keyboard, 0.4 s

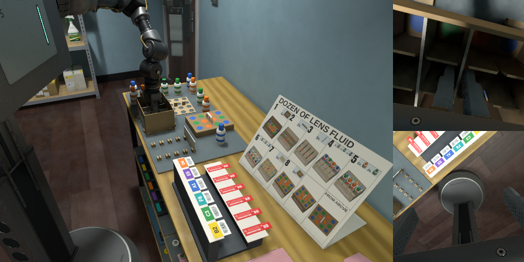R -29 168 554, 0 100 0, -9 0 -100, 110. L -188 666 1098, 0 100 0, 38 0 -93, 12. Base. Camera 730, 0 58 82, 100 -1 0

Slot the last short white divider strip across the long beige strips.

L> a1 r10
